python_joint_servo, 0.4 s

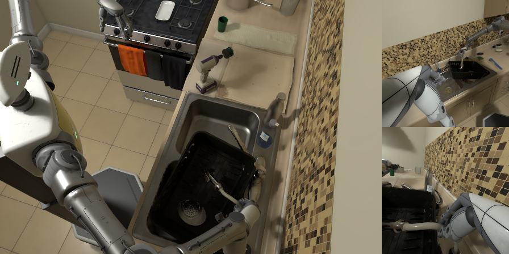R joints 46 92 -69 86 155 -26 -38, 599 -545 322, 12 45 -88, 98 8 17, 10, tips 15 32 136, 24 56 136, 8 60 138, -12 52 129. L joints 59 100 -26 130 136 -64 9, 431 250 639, -24 -25 -94, -65 76 -3, 104, tips 9 10 133, 25 -112 135, 6 -113 135, -11 -113 131. Torso joints 892. Camera 293 -690 1449, 23 43 -87, 88 -47 0
right.servo_j([0.804, 1.614, -1.210, 1.504, 2.712, -0.462, -0.655])
right.gripper.move(0.010)
right.move_thumb(0.015, 0.032, 0.136)
right.move_index(0.024, 0.056, 0.136)
right.move_middle(0.008, 0.060, 0.138)
right.move_ring(-0.012, 0.052, 0.129)
left.servo_j([1.036, 1.746, -0.448, 2.261, 2.379, -1.111, 0.162])
left.gripper.move(0.104)
left.move_thumb(0.009, 0.010, 0.133)
left.move_index(0.025, -0.112, 0.135)
left.move_middle(0.006, -0.113, 0.135)
left.move_ring(-0.011, -0.113, 0.131)
torso.move(0.892)

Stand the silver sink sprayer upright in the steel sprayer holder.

right.servo_j([0.460, 1.501, -0.768, 1.294, 2.849, -0.631, -0.649])
right.gripper.move(0.000)
right.move_thumb(0.021, 0.078, 0.115)
right.move_index(0.020, 0.034, 0.125)
right.move_middle(0.005, 0.042, 0.129)
left.servo_j([1.025, 1.750, -0.450, 2.269, 2.375, -1.099, 0.155])
left.move_middle(0.007, -0.113, 0.135)
torso.move(0.897)
